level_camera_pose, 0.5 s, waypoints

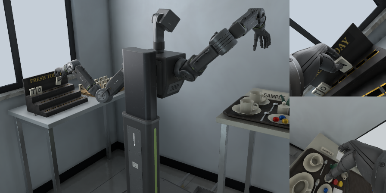R 601 293 1632, 0 100 0, 71 0 71, 81, tips 13 -10 103, 18 89 104, 3 90 105, -11 90 102, -24 88 86. L -617 550 2076, -43 88 20, 70 47 -54, 6, tips 12 -30 104, 19 -48 105, 5 -49 105, -8 -35 47, -18 -35 43. Base. Camera 713, -1 32 95, 100 3 0
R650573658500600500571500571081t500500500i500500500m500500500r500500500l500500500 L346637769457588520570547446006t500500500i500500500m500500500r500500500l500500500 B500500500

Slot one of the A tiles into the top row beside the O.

L330641748455587519569547446000t501485494i498508497m499506497r500499500
